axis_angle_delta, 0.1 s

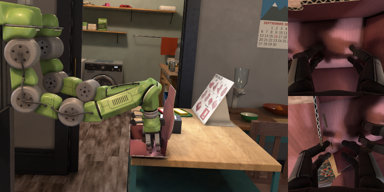R 596 -94 890, 19 20 -96, 13 96 23, 29, tips 18 -23 147, 18 23 146, -18 22 147, -18 -22 147. L 575 43 868, 1 0 -100, 9 100 0, 65, tips 18 41 147, 18 -40 146, -18 -45 147, -18 42 147. Base. Camera 459 -1463 1364, 5 98 -18, 100 -4 6

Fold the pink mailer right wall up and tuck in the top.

right position: 1.1 1.2 -0.2; rotation: 0.94 -0.33 0.02 0.8; thumb: 0.0 0.0 0.0; index: 0.0 0.0 0.0; middle: 0.0 0.3 0.0; ring: 0.0 0.0 0.0
left position: -0.6 0.3 -2.4; rotation: 0.17 0.99 0.01 2.2; gripper: 6.7; thumb: 0.0 0.0 0.0; index: 0.0 -0.1 0.1; middle: 0.0 0.0 0.1; ring: 0.0 0.5 0.3
base: 0.0 0.0 0.0
